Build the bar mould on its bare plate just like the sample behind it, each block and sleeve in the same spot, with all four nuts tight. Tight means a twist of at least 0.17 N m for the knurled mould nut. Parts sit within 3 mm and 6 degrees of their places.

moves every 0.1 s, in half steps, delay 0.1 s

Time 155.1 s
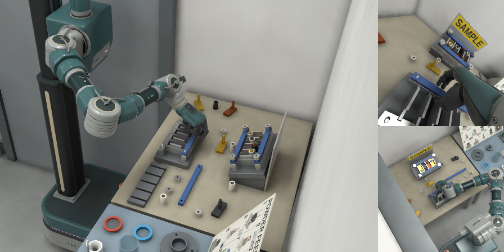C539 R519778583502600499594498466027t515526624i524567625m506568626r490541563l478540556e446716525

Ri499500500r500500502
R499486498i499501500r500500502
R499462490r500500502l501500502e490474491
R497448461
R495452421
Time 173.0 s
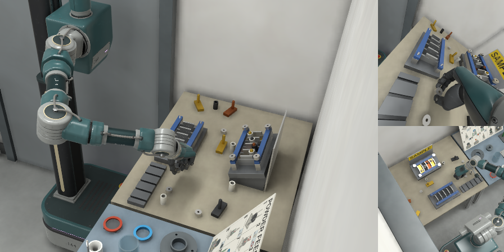C539 R505775538501600500558499582014t516530624i523560625m506559626r490541557l478541552e413711513

R500450583r500501499l500500499e502486499
R501472604500504500500e513492502
R500492619501504502500e522494503
R499498621500504500500e532496506
R499500621500504500500e541498509
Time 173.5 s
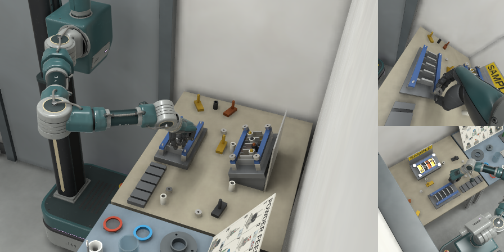C539 R505766561500600500560500580014t516530624i523560626m506559626r490542556l478542551e418708513

R499498621502504499500e549498512
R499500621502504499500e559494517
R499498621500504500500
R498502620500504500500
R500504613502504499500
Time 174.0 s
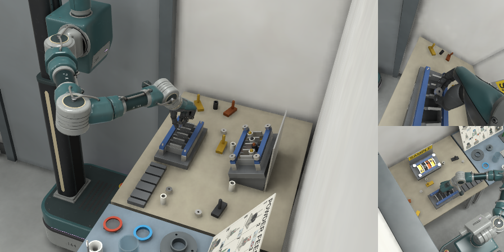C539 R505766594500600500563500578014t516530624i524560626m506559626r490542556l478542551e433707518

R499516592502504499500
R498522565t499509498r499501500
R498518535
hold
hold
